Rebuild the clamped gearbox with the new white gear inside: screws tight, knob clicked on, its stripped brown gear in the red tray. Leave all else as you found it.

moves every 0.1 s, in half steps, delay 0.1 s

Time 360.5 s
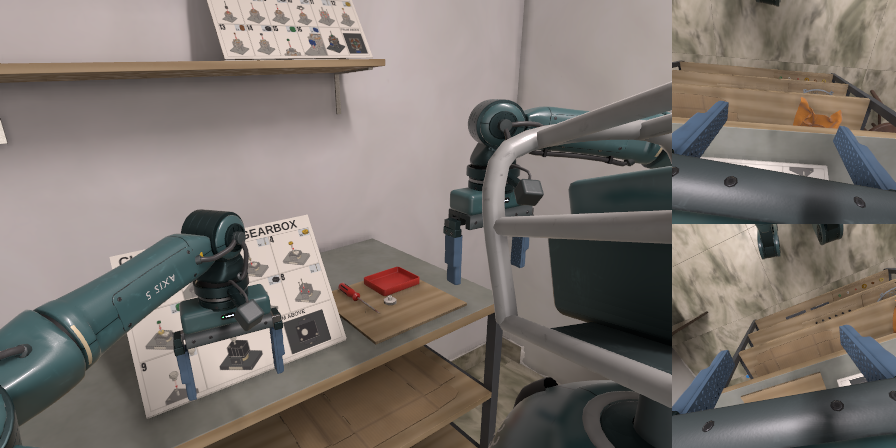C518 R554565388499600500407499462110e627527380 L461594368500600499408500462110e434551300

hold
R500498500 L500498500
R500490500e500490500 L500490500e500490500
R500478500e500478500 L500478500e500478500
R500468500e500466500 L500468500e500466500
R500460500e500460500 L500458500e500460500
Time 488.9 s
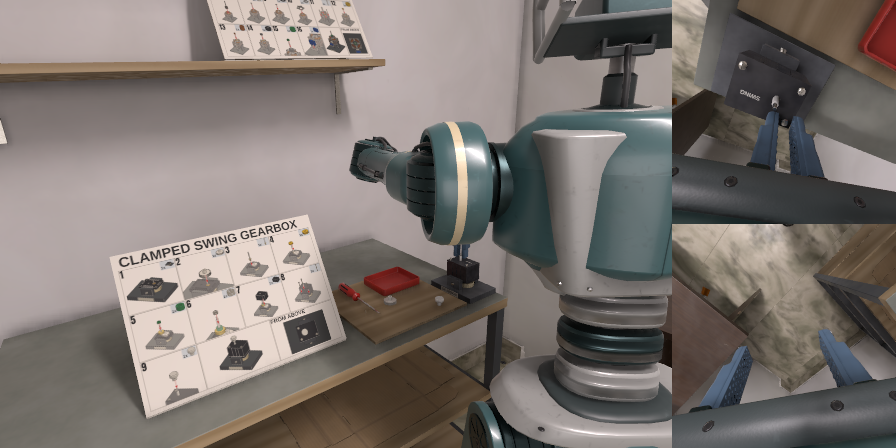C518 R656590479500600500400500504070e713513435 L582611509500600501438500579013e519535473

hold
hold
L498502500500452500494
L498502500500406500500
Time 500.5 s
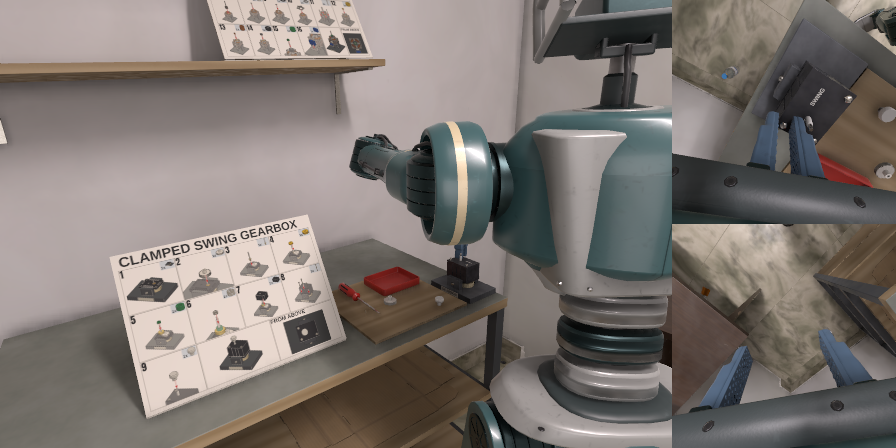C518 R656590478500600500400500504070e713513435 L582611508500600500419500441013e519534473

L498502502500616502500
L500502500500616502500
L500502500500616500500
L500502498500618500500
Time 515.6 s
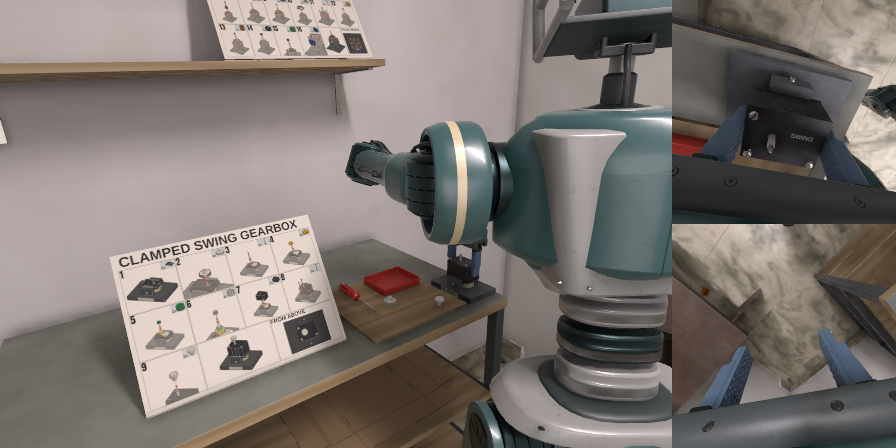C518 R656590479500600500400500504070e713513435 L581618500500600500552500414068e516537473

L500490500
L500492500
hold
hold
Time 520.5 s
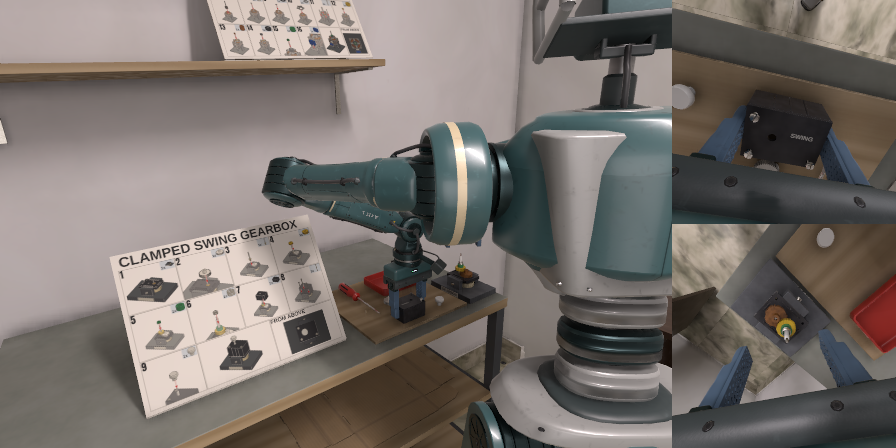C518 R580599503500600500400500504070e644524469 L538628468500600500414500449074e475539444

hold
R500504502500500500460 L500494500
R498516506500500500460 L500474500
R497530510500500500460 L500448502
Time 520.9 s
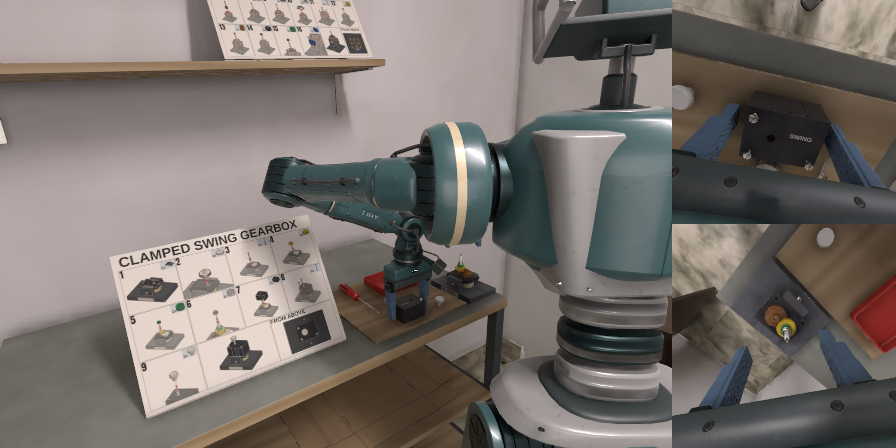C518 R580599503500600500400500504062e644525469 L538627467500600500414500449089e475538443

R499536508500500500462 L500422502
R498536504 L500414500
R500532502 L500424498
R500528500 L500450498
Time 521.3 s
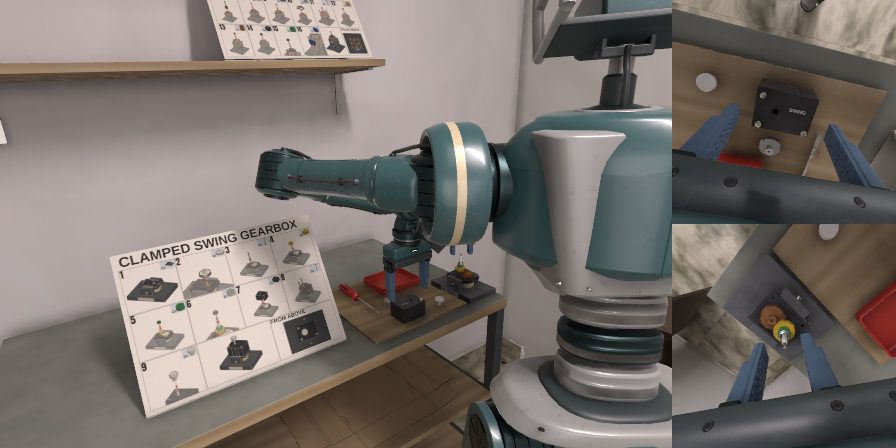C518 R579607504500600500400500504026e642530469 L538611468500600500414500449089e472532439

L500476500
L500494500
hold
R500500500500500500480
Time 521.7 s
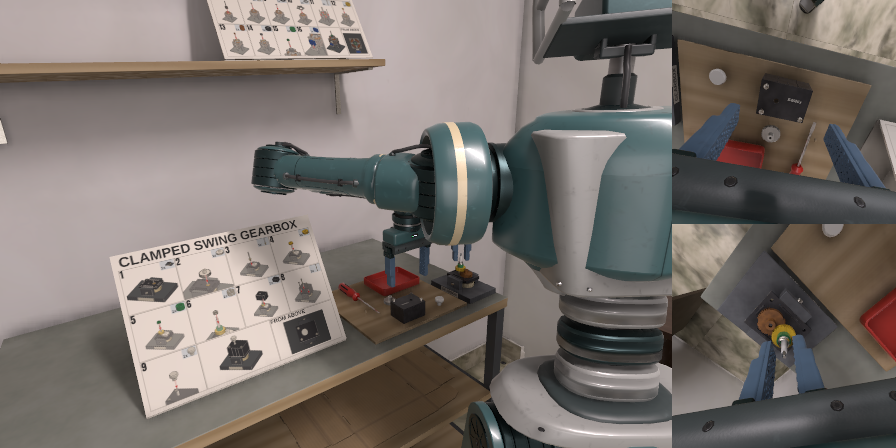C518 R580609504500600500400500504020e642531469 L538606467500600500414500449089e471531439

hold
hold
hold
hold
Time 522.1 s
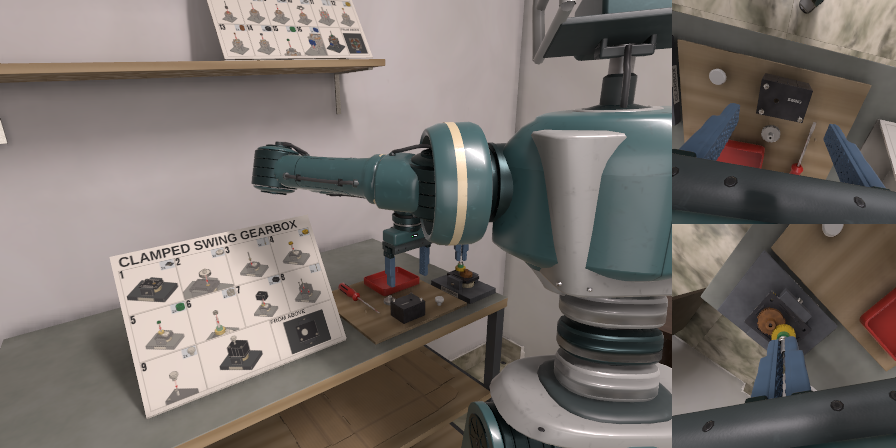C518 R580609505500600500400500504005e642531469 L538606467500600500414500449089e471531439

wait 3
R500492500
R500482500
R500474502
R500470500
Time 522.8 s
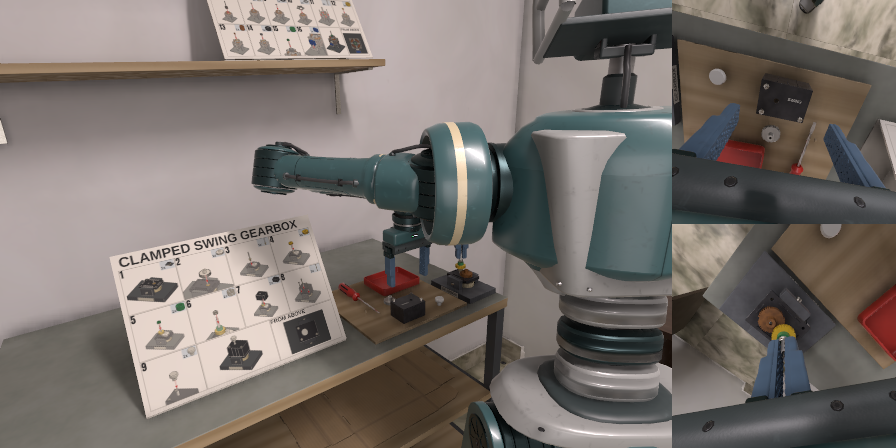C518 R580606505500600500400500504005e642529469 L538606467500600500414500449089e471531439

R500468500
R500470500
R500480500
hold
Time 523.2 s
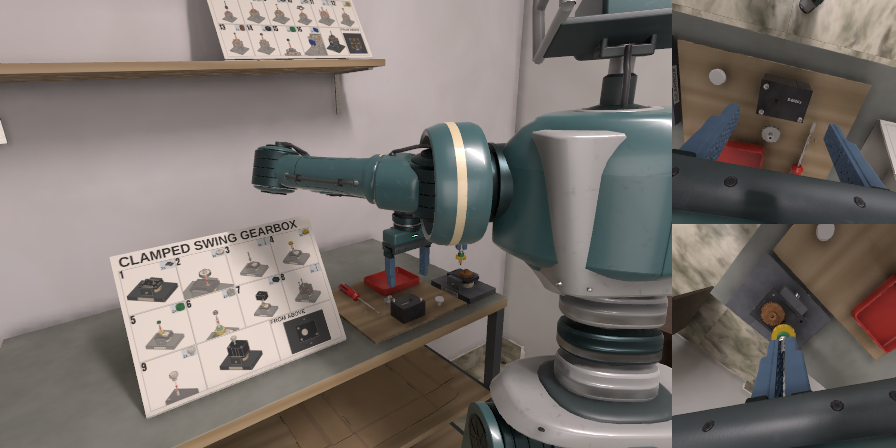C518 R580600504500600500400500504005e643526469 L538606467500600500414500449089e471531439

hold
hold
R522502496
R546502493 L502500502500500500460
R573500489 L519500513500500500460
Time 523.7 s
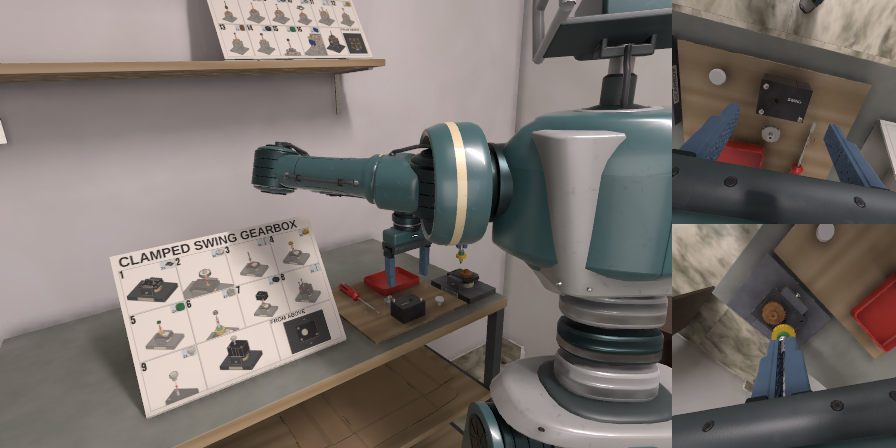C518 R582600504500600500400500504005e648525469 L538606467500600500414500449089e471531439

R591500485 L538498525500500500460e531490544
R601500485 L561498542500500500460e553490566
R603500485e591478481 L578500551500500500460e570492577
R603500483 L584500556500500500465
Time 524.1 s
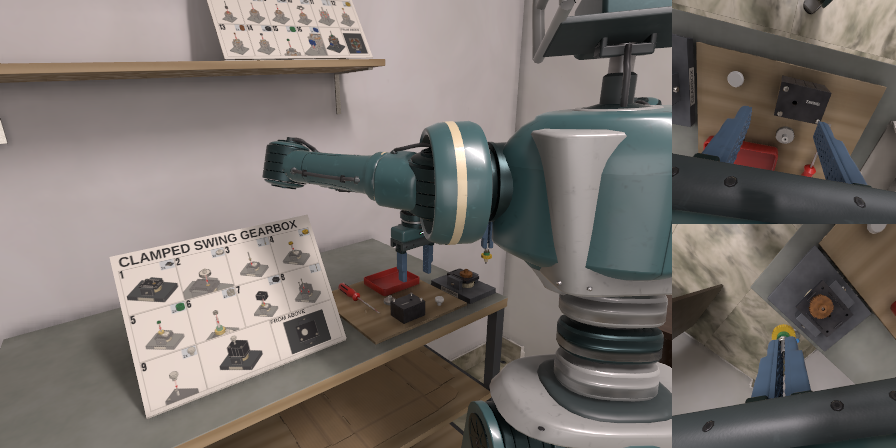C518 R601601501499600501400499504005e667521467 L547606474500600500414500449056e481530451

R603498483 L586498558
R601502483 L586500556
R593500485 L586500556
R575500489 L584500556
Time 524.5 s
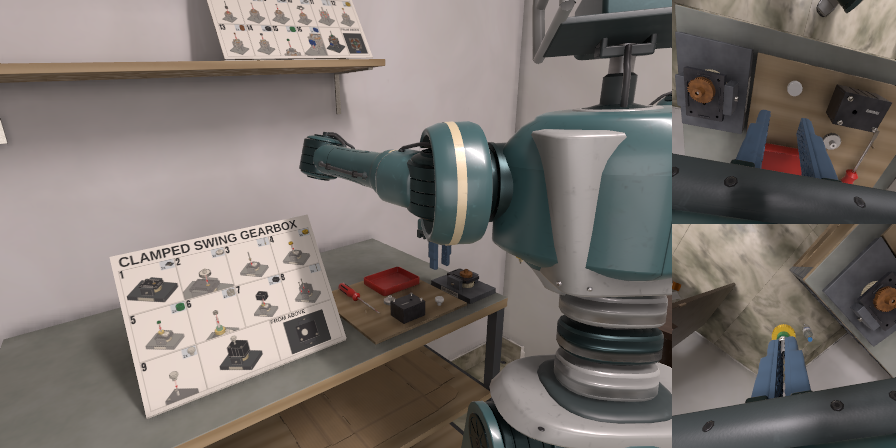C518 R623601498499600500400499504005e685519461 L565606486500600499414499449026e499531465

R554500492 L580500552
R528500496 L565500543
R510500499 L546500533
L523500516
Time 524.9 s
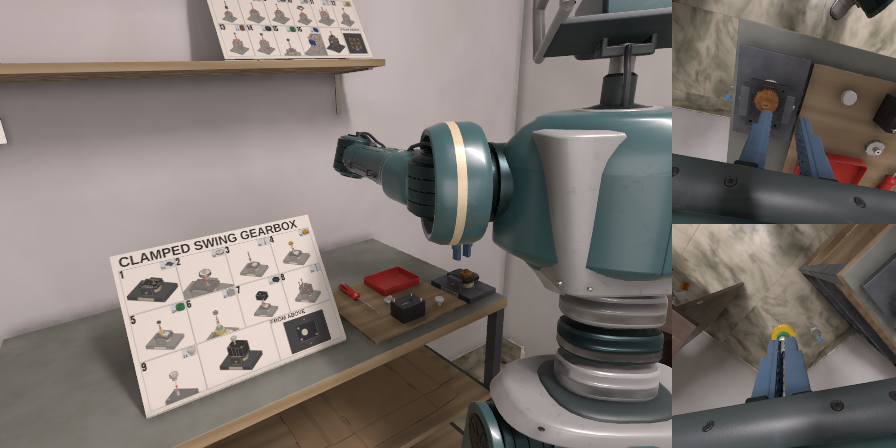C518 R633601497500600500400500504005e691519458 L581606497500600499414499449026e513532472

hold
hold
hold
hold
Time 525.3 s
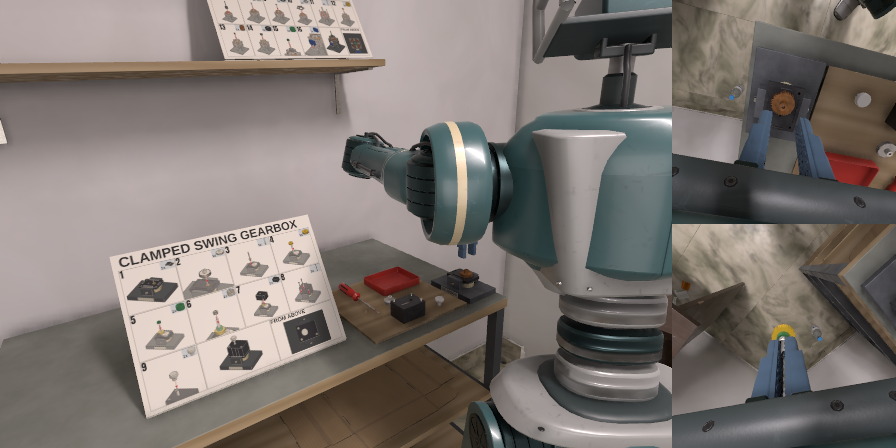C518 R633601497500600500400500504005e691519458 L582606498500600500414500449026e514532472

L500500500500498500500
hold
hold
L500514500
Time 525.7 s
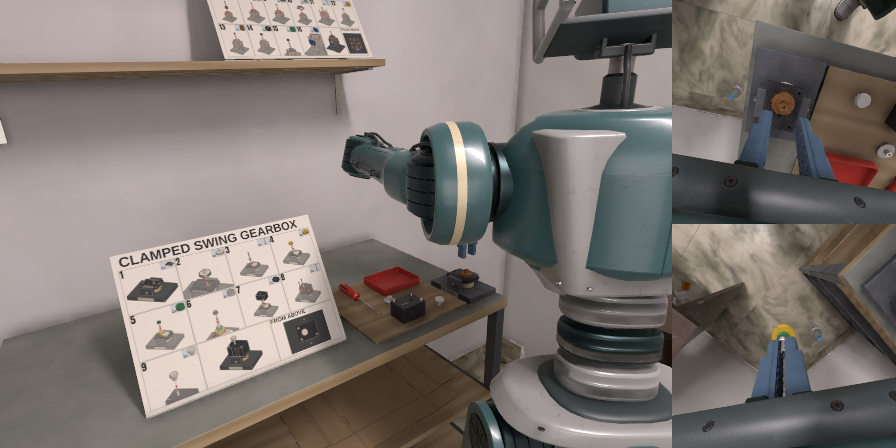C518 R633601497500600500400500504005e691519458 L582606498500600500414500448026e514532472

L500530500
L500542500e506516502
L500544502e506512502
Re498494500 L500540500e506516502
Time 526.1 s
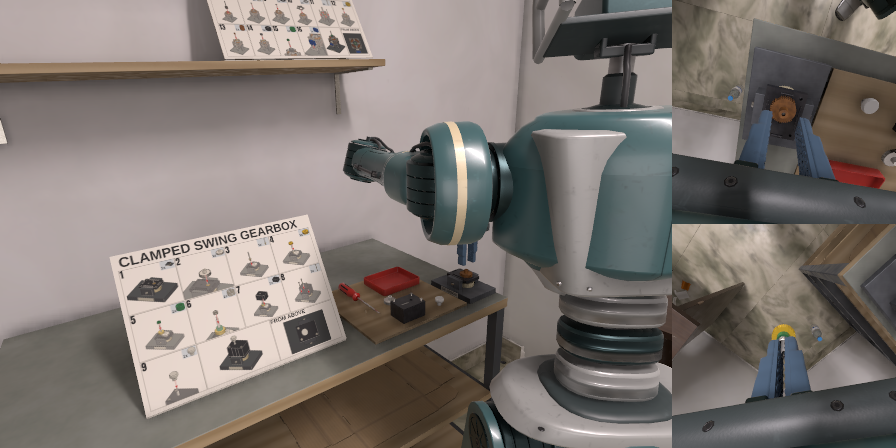C518 R633601497500600500400500504005e691519458 L582613498500600500414500448026e515535472

L500530500
L500518500
L500510500
hold
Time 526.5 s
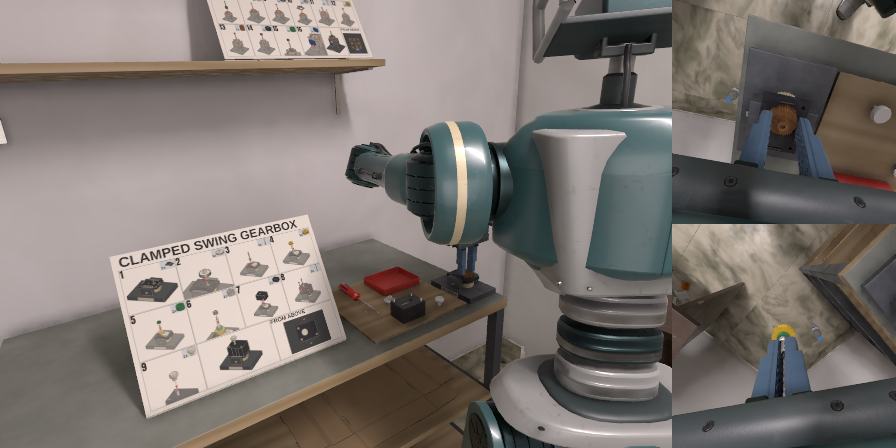C518 R633601497500600500400500504005e691518458 L582618498500600500414500448026e516538472

L500498500500500500474
L500498500
hold
hold
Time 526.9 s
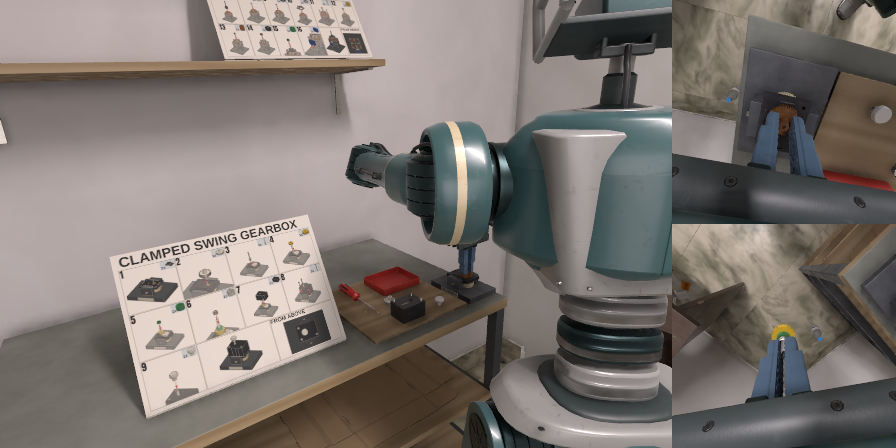C518 R633601497500600500400500504005e691518458 L583618498500600500414500448010e516538472

hold
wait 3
L500484500
L500468500
L498454500
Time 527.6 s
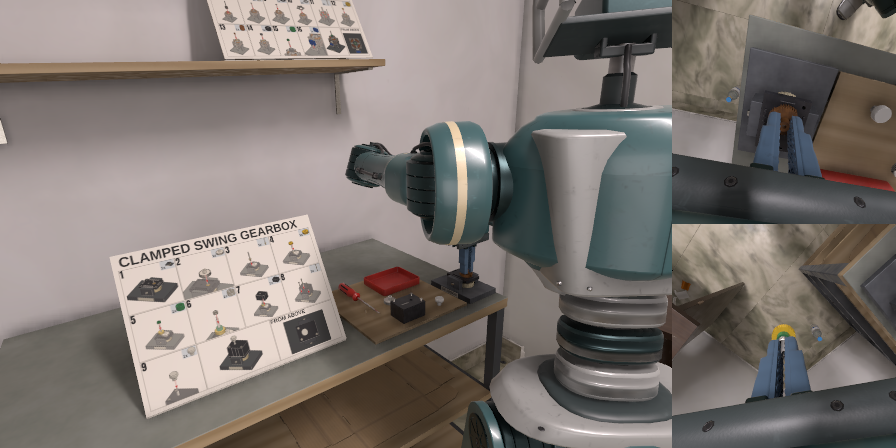C518 R633601497500600500400500504005e691518458 L583616498500600500414500448010e516536472

L492452501500500500500
L465464509
L433480517
L412492524
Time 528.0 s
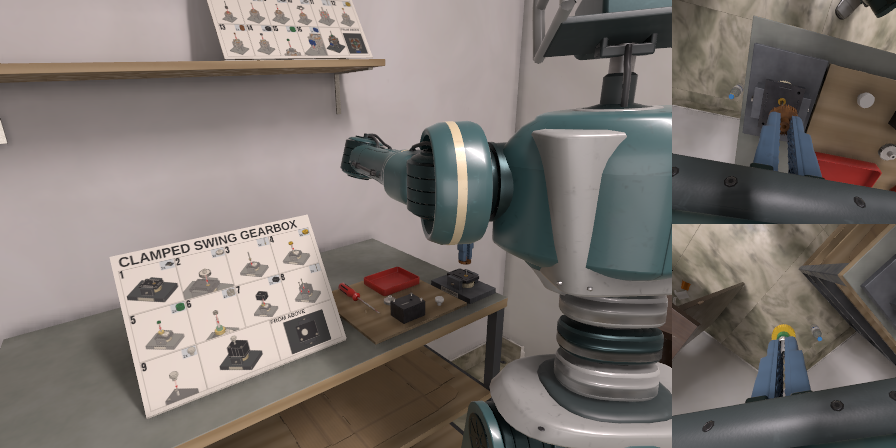C518 R633601497500600500400500504005e691518458 L578608499500600500414500448010e509532470

L406498525
L404500525
L404500525
L404500527
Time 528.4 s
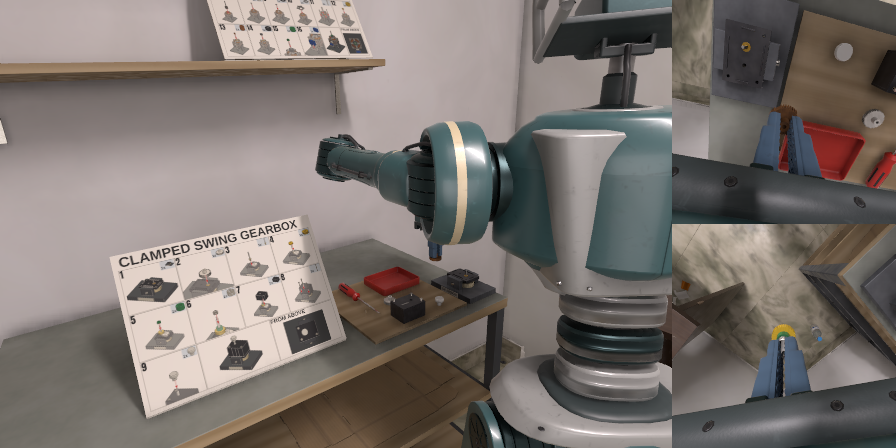C518 R633601497500600500400500504005e691518458 L558607504500600500414500448010e495532463

L404504527e454498469
L411516522e462502471
L423530520e470510478
L453540513e487514491
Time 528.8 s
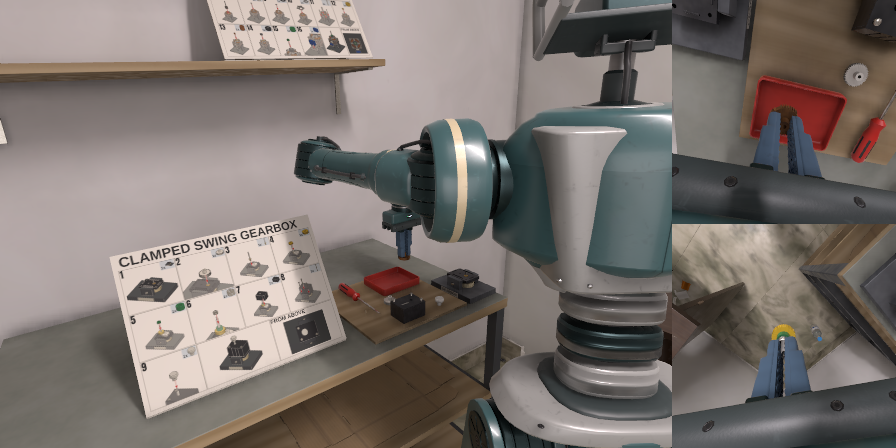C518 R633601497500600500400500504005e691518458 L540608509501600500414500448010e488532458

R500498500 L478540508e500512500
L496526500e504512504
L500510500
hold
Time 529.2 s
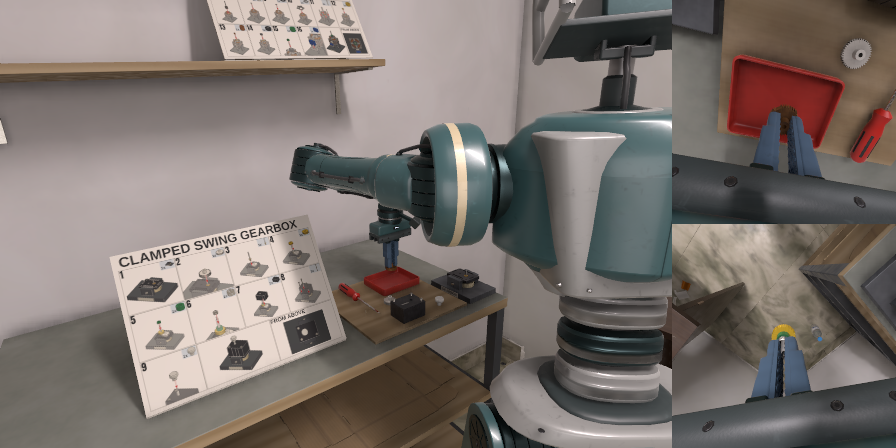C518 R633601497500600500400500504005e691519457 L534616510500600500414500448010e487535457

hold
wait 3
L500520500e506500504
L500538500
L500548500
